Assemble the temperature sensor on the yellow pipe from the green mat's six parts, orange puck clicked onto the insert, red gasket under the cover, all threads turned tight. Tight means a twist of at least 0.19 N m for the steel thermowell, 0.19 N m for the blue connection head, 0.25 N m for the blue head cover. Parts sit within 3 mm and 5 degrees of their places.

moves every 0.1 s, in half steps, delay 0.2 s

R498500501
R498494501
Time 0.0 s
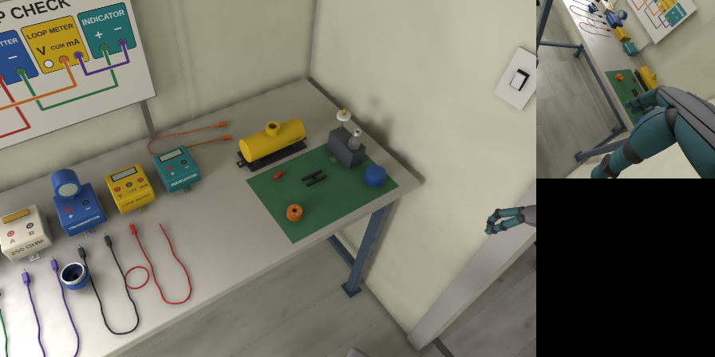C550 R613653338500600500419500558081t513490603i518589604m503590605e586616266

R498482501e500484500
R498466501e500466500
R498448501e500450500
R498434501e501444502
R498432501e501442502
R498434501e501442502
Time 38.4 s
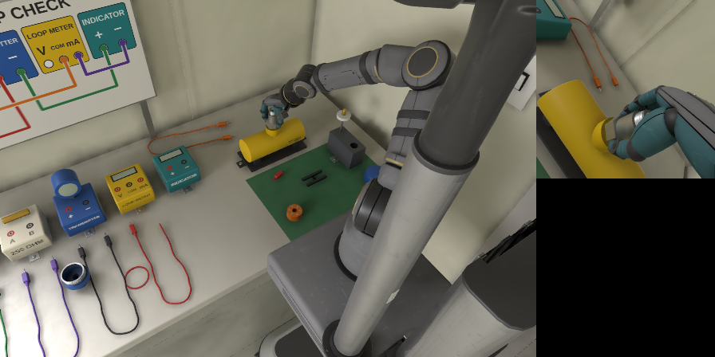C550 R505693459502600499447502585028t510522604i518562605m503564605e568601395

R496492508504628502500e402488484
R497492510504642499500e419514511
R497494510503650498500e426536531
R499494508503654498500e425554543
R500496507500654497500t504514497i499496499m501499499
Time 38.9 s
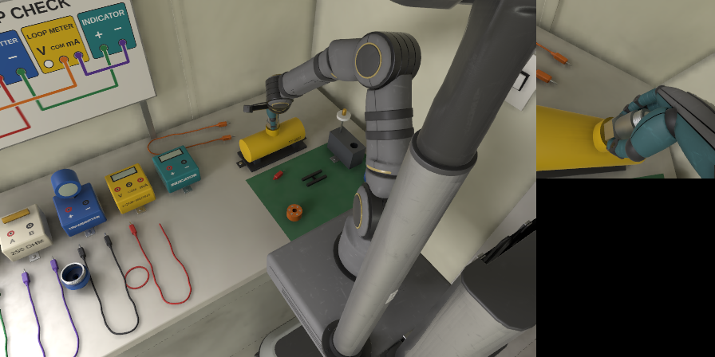C550 R505692460499600499533501594029t512520604i518560605m503562605e547597392

R501496504500654497500
R501496504499654498500i500498500
R502498503498646497500t503509498i500499500m499500500
R504498502498624497500t500502500i501500500
R504498499498586497500t500499500i500501500m500501501
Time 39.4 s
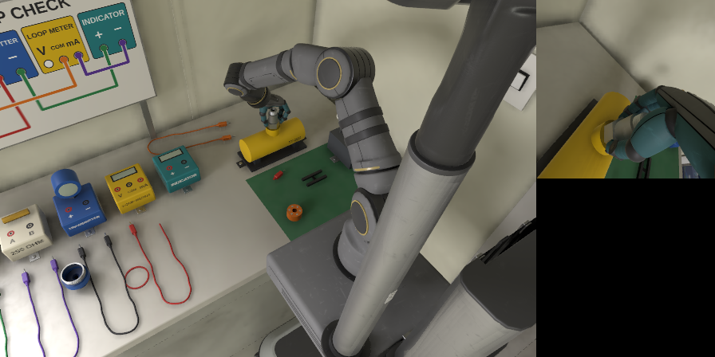C550 R505692461499600501598501521030t512519605i517560605m503562604e533612402

R503498498499526498500t500498500m500502500e492524513
R500500497499468498500t501498500i500502500m500503500
R499500498500414500500t501498500i500503500m500503500
R497498500500378500500t501493499i500506500m500506500
R498498497500358500500t501494499m500504500e562406453
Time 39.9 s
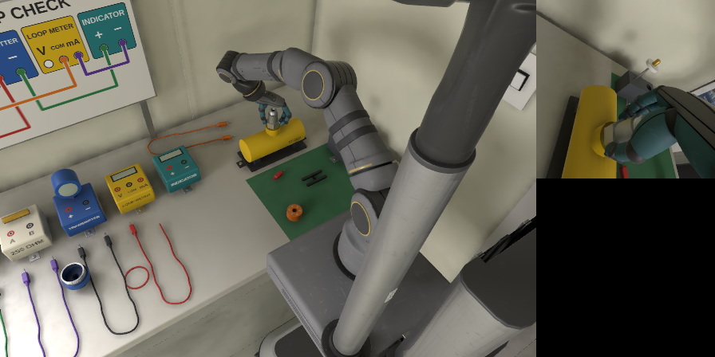C550 R505692461500600501599500514036t512515605i517562605m503565605e532616404

R499498496499350498500t501497499m500502500
R498500494499346498500t501500500
R497500492499346498500i501501500
R499500491500346500500e574448459
R500500493500352500500e573466472
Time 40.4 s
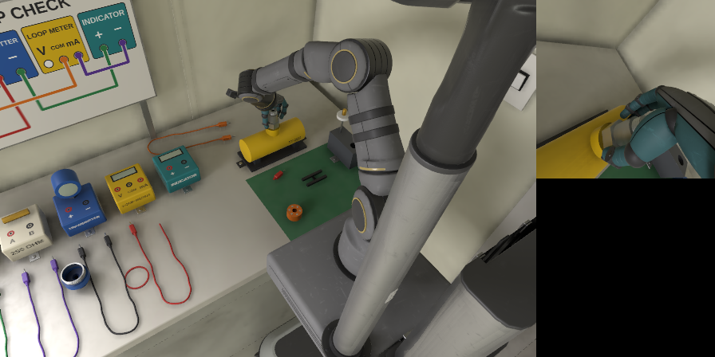C550 R505692461500600500542500591045t513510604i517567605m503568605e544599394

R503500493498366501500
R501502494498380501500e594512514
R502502499500388503500
R501500504501392502500
R501492509501392504500
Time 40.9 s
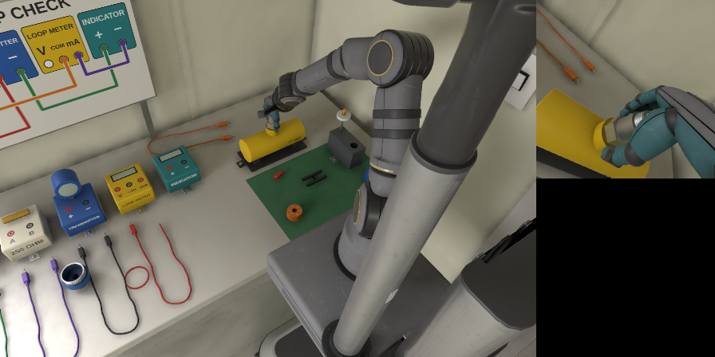C550 R505693459502600499447502585045t513511604i518568605m503568605e560597393

R503488508502386506500
R505486507499374506500
R506490505499364506500
R507494503498354504500
R506500501498348504500e431620562
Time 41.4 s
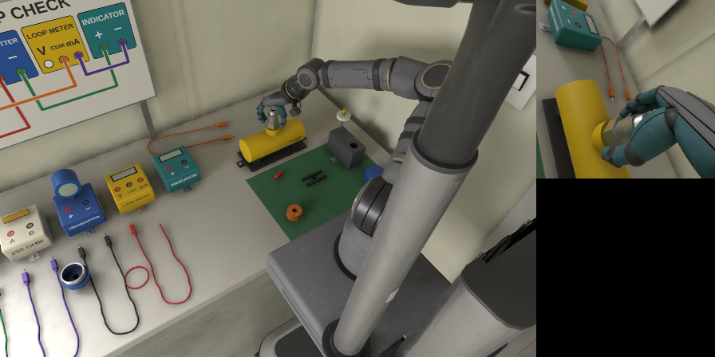C550 R505692460502600501402502519045t513511604i518568605m503568605e587627404

R504502499497346502500
R500502497494358502500t500505500i500495500m500495500
R500502497496380501500
R499500496496414501500t500505500i500500501
R499500496497450500500t500504500i500503500m500496500
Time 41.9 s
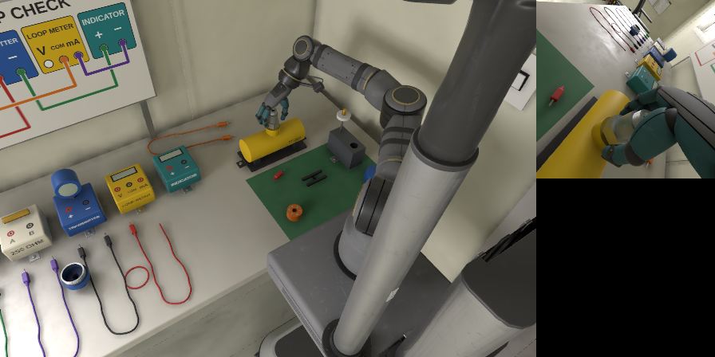C550 R506692460500600501427500432037t513514604i518564605m503564605e569643415

Rt500504500m501500500
Rt500504500
Rt500499500m501500500
Rt500503500i499497500m500497500
R500498500500504500500t500505499i499495500
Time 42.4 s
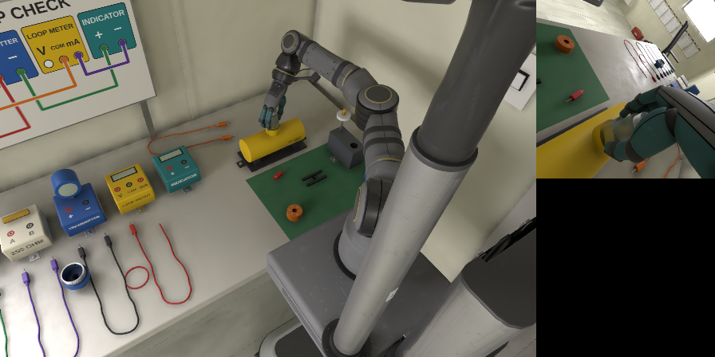C550 R506692460500600500438500421036t513517604i518568605m504564605e561643416

R500500500500522500500t501506499
R500500500500550500500t501507499i500496500m500496499e566500490
R500500500500586500500t501507499i500497500m500495499
R500498497500618500500t501509499i500496500m500495499e630484466
R499498498501640502500t502510498i500495499
R498498497500650503500t502511498i500494499m500495499
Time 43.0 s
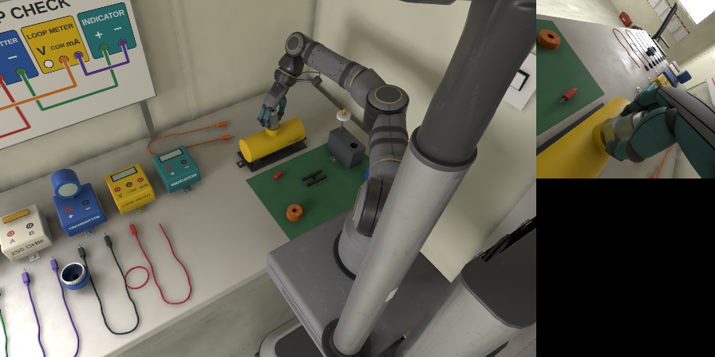C550 R506692460501600501414501449030t513519604i517562605m503562605e573642414

R496498498501652504500t502512497i500493499m500494499
R496500498499648506500t501514496i499492498e520352439
R496502498499636506500
R495502496499624506500t500517496i499491498m501494499
R496504498501614504500e344330432
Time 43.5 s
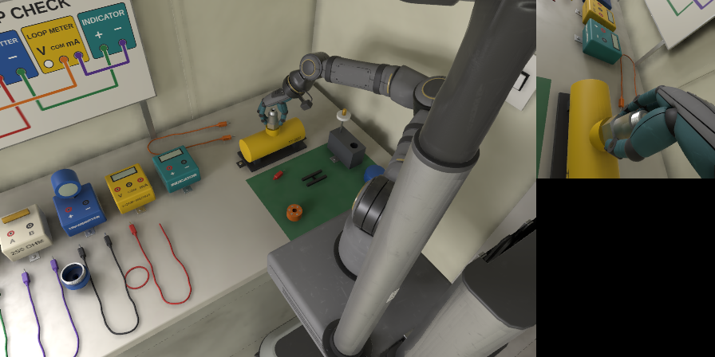C550 R505692460503600500407502537028t514519604i518561605m503560605e585620403

R497500500500610503500
R497498502500610503500
R498496504502616503500t505517496
R497496507504628502500
R497498507503642500500
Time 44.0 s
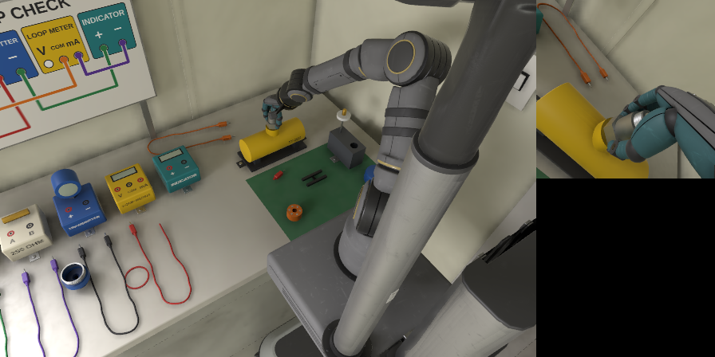C550 R505692460501600498467502594028t511520604i518561605m503560606e557595391

R499498508502650499500e427538532
R497498507502654499500
R499498506500654497500
R501500504500654497500e426586555
R501500504499654498500i500495499m500496498
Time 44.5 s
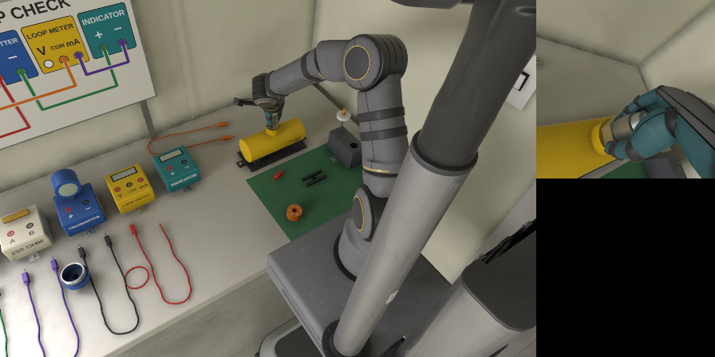C550 R505692461499600500561501580028t512517605i517559605m503558605e542601396

R502500503498646497500t503512498i500497500m500498499
R502500503498624497500t501502500i500499500m500499500
R504500502498586497500t501499500i500501500m501500500
R503500500499528498500t502498500m501501500
R500500500499468498500t503498500i500502500m501502500e513478493
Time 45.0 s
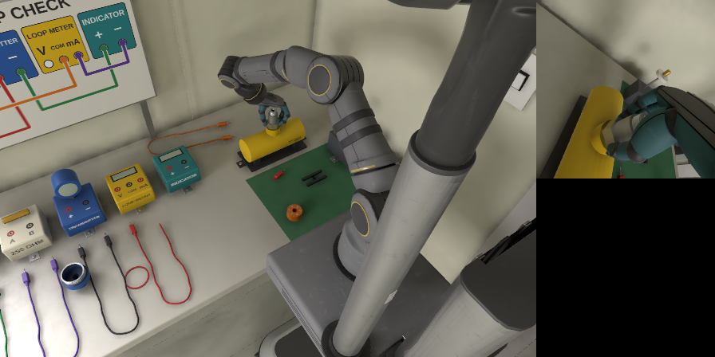C550 R505692461500600501600500506030t509516605i518559605m503560606e530619405

R499502498497412500500t503499500i500503500m500502500
R499500498498376501500t502495499i500508500m500508499
R498500497500358500500t502495499m500508499
R497498495500350500500t501497499m500505499e570410450
R498500494500348500500t501500500m500501500
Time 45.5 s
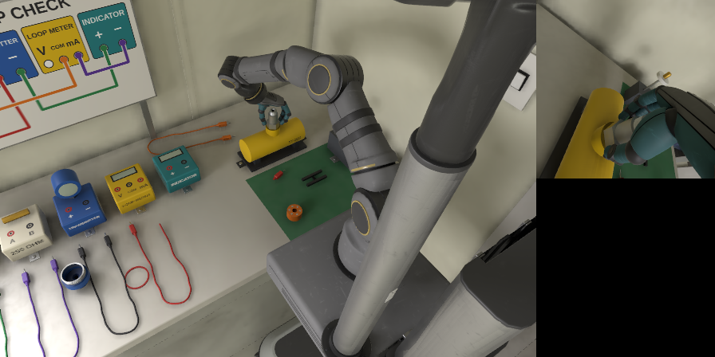C550 R505692462500600500587500549044t512510604i518566605m503567605e536608400

R498500494499346498500
R500502493500346500500
R499502491500352500500
R501502492500366500500e578488489
R501500494498380501500
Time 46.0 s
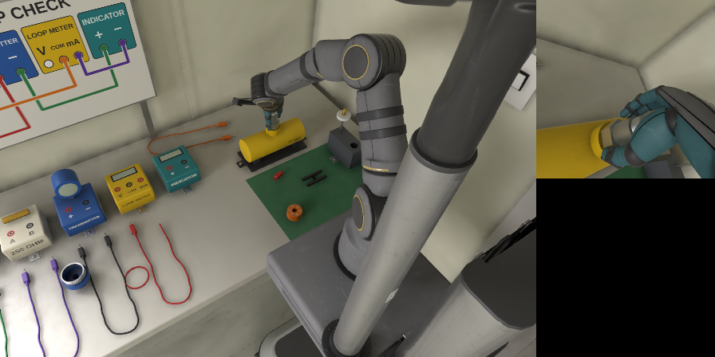C550 R505692461501600500502500600045t513510604i518568605m503568605e549596391

R502502499500388500500
R501498504500392503500
R500494507501392504500
R503488508502386506500
R506486508500374507500
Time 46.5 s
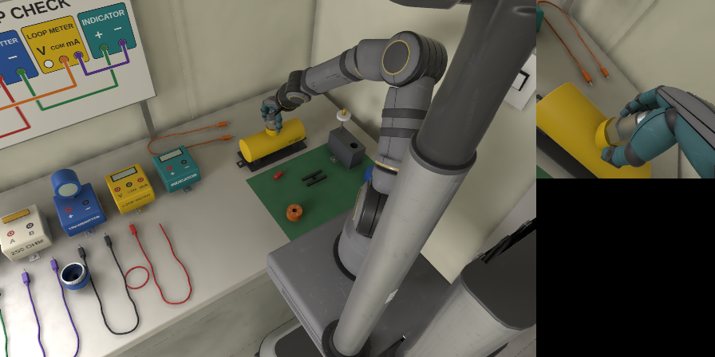C550 R505694459503600499430503572045t513510604i518568605m503568605e573605398

R506488505499364506500
R507494503498354504500e490662559
R504500499498348504500
R504502499497346502500
R502504499497358502500t500506500i500495500m500495500
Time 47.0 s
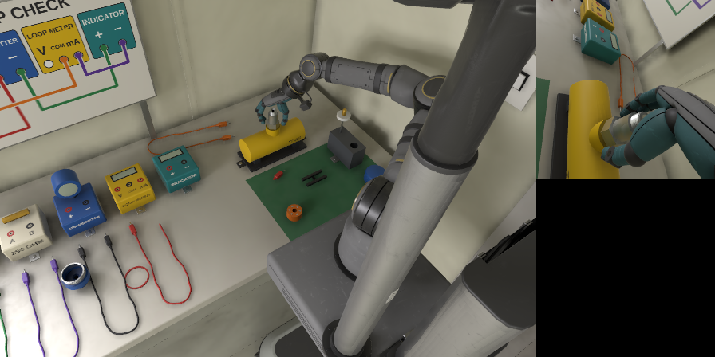C550 R505692460502600501400502499045t513510604i518568605m503568605e584638409

R500502497496380501500
R499500496496414501500i500495500m500495500
R500498497497450500500t500504500i500501500m500495500
Rt500504500m500495500
Ri500502500m500498500
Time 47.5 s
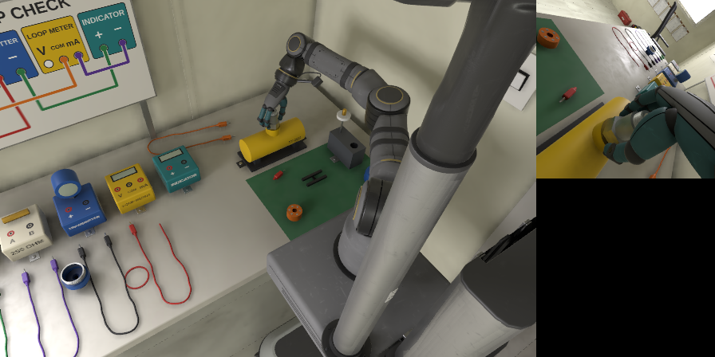C550 R506692460499600500435499424034t513516604i518564605m503562605e562644416

Rt500503500m500501500
Ri500497500m500498499
R500500500500502500500t500508499i500493500m500495499
R500500500500520500500t500510498i500493499m500494498
R499500498500544500500t500505499i500498500m500496499e560500491
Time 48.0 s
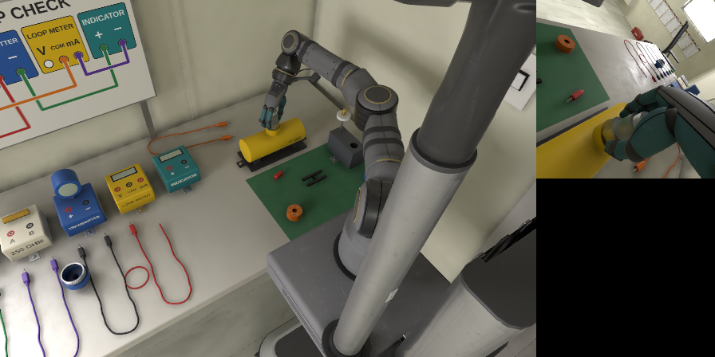C550 R506692460500600500438500422032t513519604i518565605m503562605e561644416

R500500500500580500500t500506499i500498500m500496499
R499500498500608500500t500508498i500497499m500495499
R499498498500626500500t501510498i499495499e628468455
R497500500500634503500t500511497i499494499m501494498
R497498500500638503500t500512497i499493499
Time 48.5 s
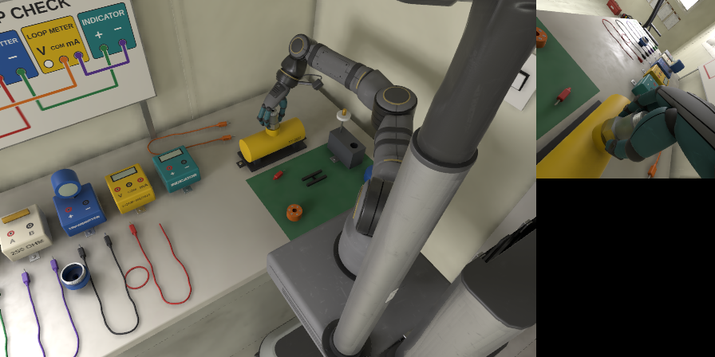C550 R506692460501600500411501454029t513520604i518562605m503561605e578641412

R496500501501638504500t500513497e547386445
R496500501501632504500
R496502501501626504500
R498504501500618503500t499514496
R498504501500614503500e331336432
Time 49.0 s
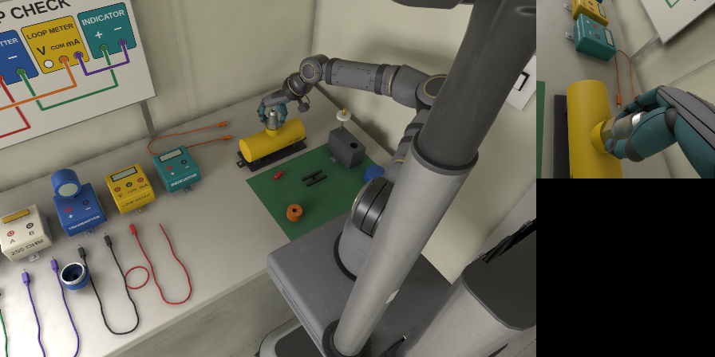C550 R505692460502600500410501543028t514520604i518561605m504560605e585619402

R501500504500612503500
R502494506501618502500
R501494509501628502500
R501494509503636500500t502512497m500493499
R503494510504640499500
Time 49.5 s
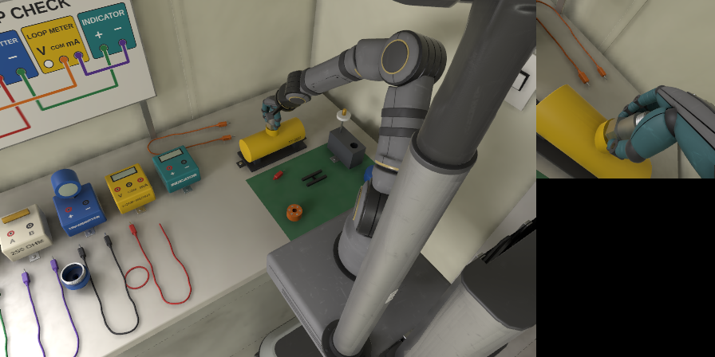C550 R505693460500600498466502594027t512521604i518561605m504561605e555596392

R503496508503640498500t501511497i499496499m500495499
R503496505502640499500t500514497i499496499e433552540
R505496504500640497500t500516496
R504498502499634498500t500518496i500495499m500494499
R504498502499616498500
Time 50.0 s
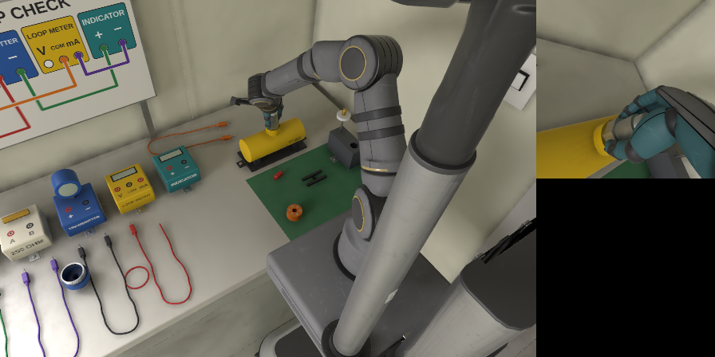C550 R505693461499600500556501583028t513519604i517559605m503559605e541602397

R504498499499594498500
R504498499499578498500
R504498499499570498500e475554523
R504498499500566500500
R504498499498560501500
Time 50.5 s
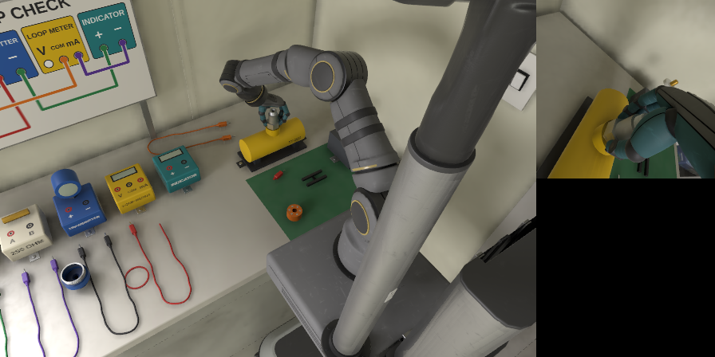C550 R505693461500600500598500521027t512519604i518559605m503559606e532614403

R504498499498544501500
Rt505518495i499495499m500493498
hold
hold
hold
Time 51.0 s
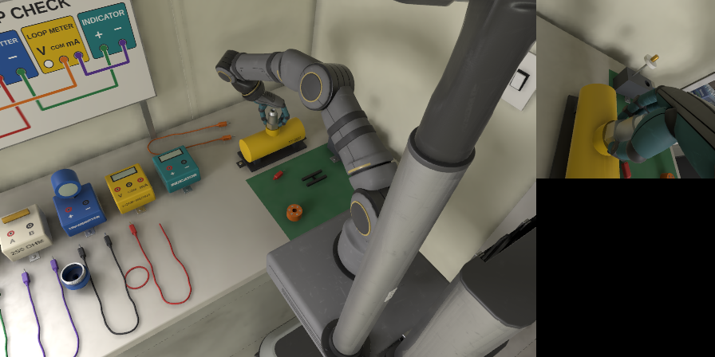C550 R505693461500600500600500494027t510519604i518559605m503560606e530621405

Rt506517496
Rt503508499i499498500m500496499
Rt499500500i500501500m500501500
Rt500499500
Rt500499500i500502500m500502500
Rt500499500i500502500m500502500
Rt500498500i500503500m500504500
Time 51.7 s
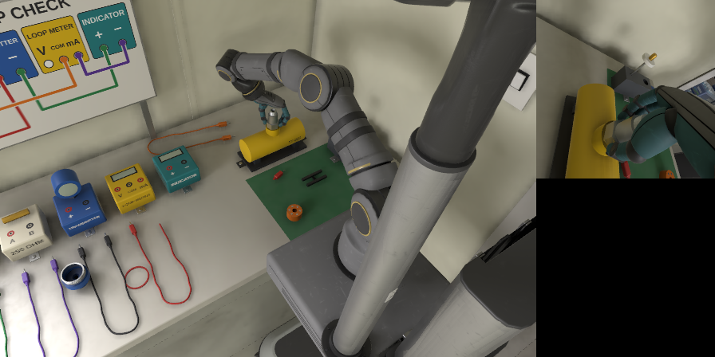C550 R505692461500600500600500493032t510516605i519561605m503561606e530621405

Rt501491499i500510500m500509499
Rt502491499i499508500
Rt502495500i499505501m500505500
Ri499501500m500501500
hold
hold
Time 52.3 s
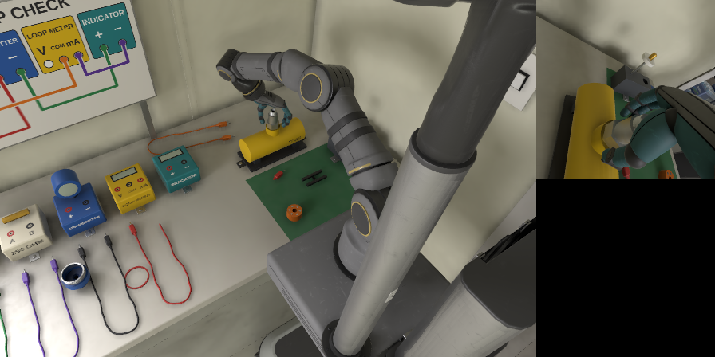C550 R505692461500600500600500493048t512509604i518569605m503570605e530621406

R500484500
R500460500
R500428500500498500500
R500404500500494500500
R498394497500482500500t500494500i500506500m500506500
R490398490500468500500t500489500i500512500m500512500e518444470
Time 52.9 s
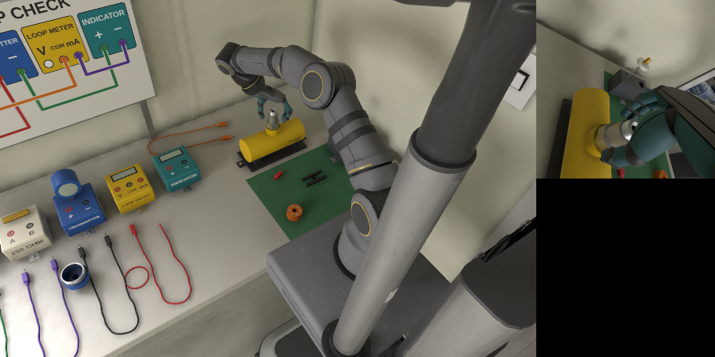C550 R505682461500600500600500495049t512509605i517570605m503570605e530617404

R475426471500456500500t500489500e517442466
R452462450500450500500e510448463
R431496431500448500500e498456462
R421514421500446500500e489464464
R415522416500446500500e486472466
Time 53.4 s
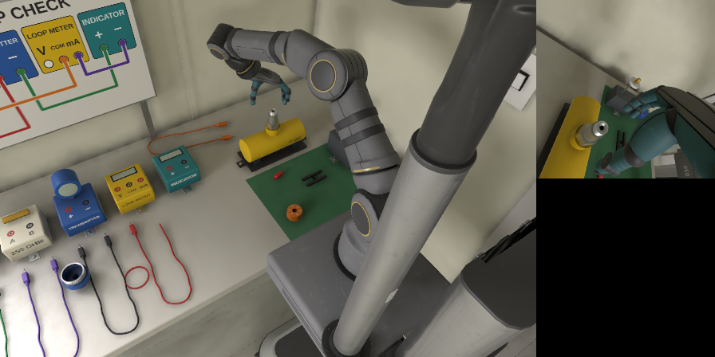C550 R497671453500600500597500525072t512497605i518581605m503581605e532607397

R415524416500446500500
R414524414500448500500
R415524416500448500500
R417526414500448500500
R415526416500446500500
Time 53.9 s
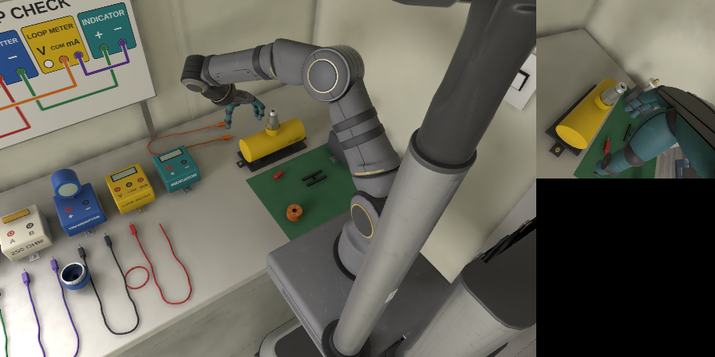C550 R480676437500600500582500558072t512497605i518581605m503582605e528602391

R415526416498446501500e473504483
R415524416498446501500
R415526416498448501500
R415524416500448500500
R415524416500448500500
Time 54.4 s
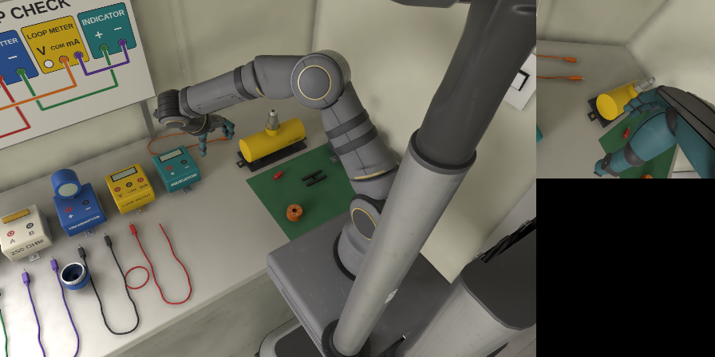C550 R463681421500600500556500583072t512497605i517581605m503582605e523603387

R415524416500446500500
R415526416498446501500e461522483
R417526414498446501500e461524483
R417526414500448503500e461528483
R417524414501448502500
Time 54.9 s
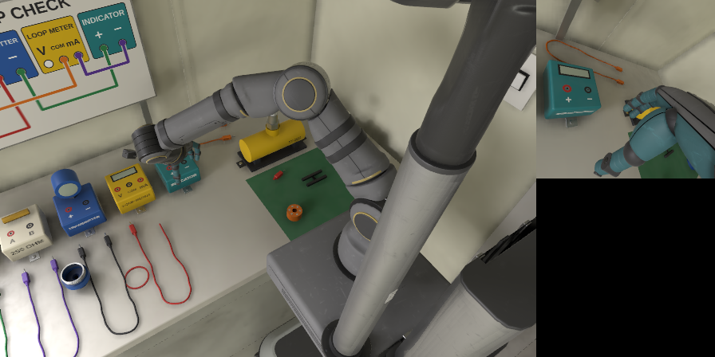C550 R447686406501600500526500597072t512497605i517581605m503582605e515607383

R415524416501448502500
R415524416498446501500
R415526416498446501500
R416524417498446501500
R416524417501446502500
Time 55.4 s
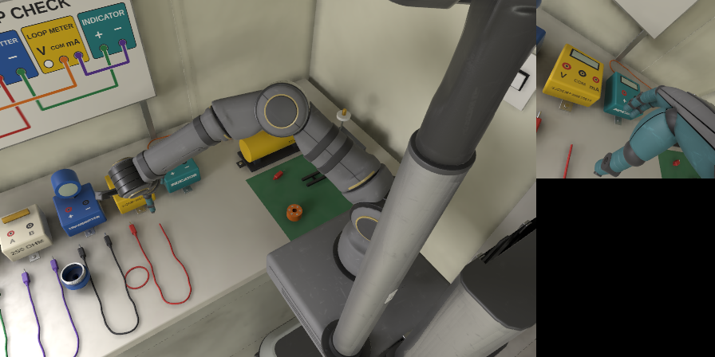C550 R428692388501600500486500599072t512497605i517581605m503582605e506613378

R415524416500446503500e461546469
R417524414500446503500e461550469
R416524417498448501500
R416524417498448501500
R416526417500448503500
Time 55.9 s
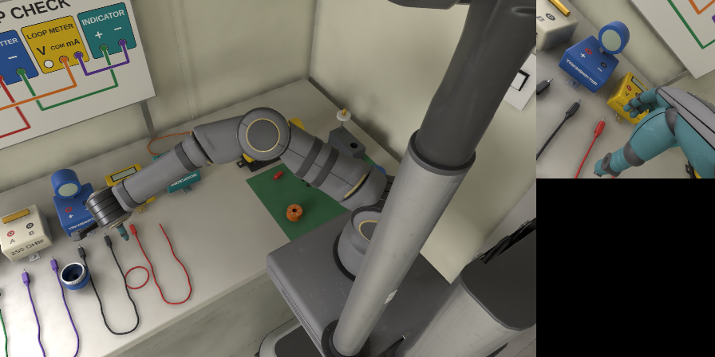C550 R411697371501600500452500588072t512497605i517581605m503582605e498622372

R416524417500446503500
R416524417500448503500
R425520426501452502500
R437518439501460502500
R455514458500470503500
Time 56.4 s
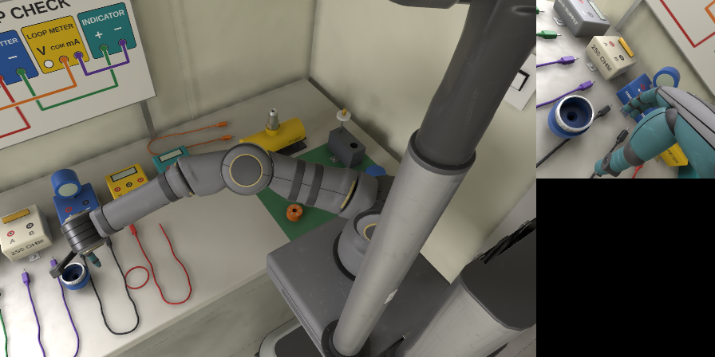C550 R395701355501600500425501566072t512497605i517581605m503582605e491636360

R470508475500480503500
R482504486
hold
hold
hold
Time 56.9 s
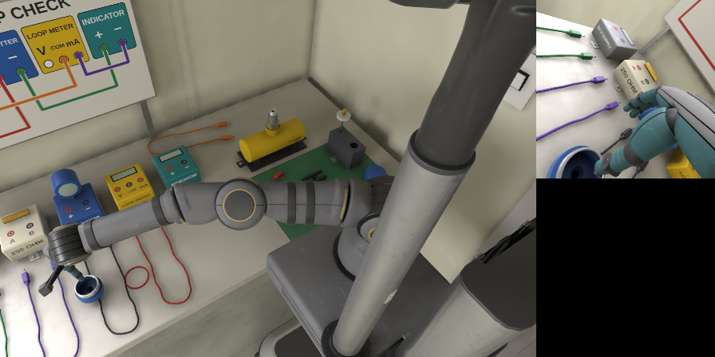C550 R390703350500600500418500557072t512497605i517581605m503582605e489645352

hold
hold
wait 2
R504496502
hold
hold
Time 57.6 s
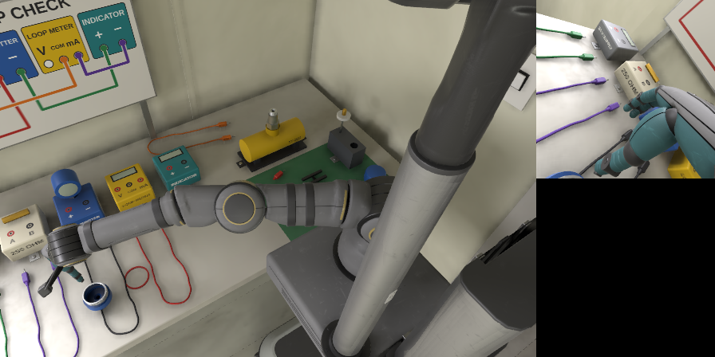C550 R389703350500600500418500557072t512497605i517581605m503582605e489645352

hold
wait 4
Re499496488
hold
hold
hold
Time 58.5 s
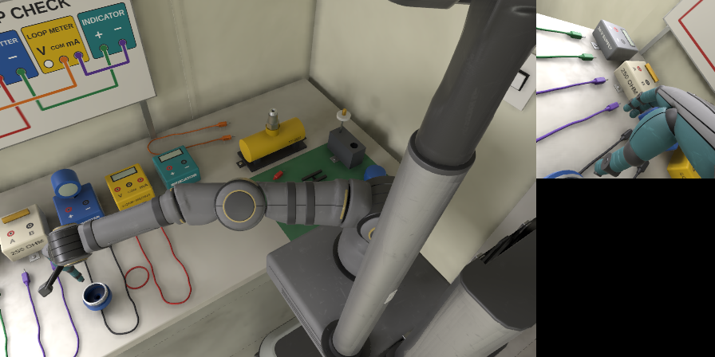C550 R390703350500600500418500557072t512497605i517581605m503582605e489644352

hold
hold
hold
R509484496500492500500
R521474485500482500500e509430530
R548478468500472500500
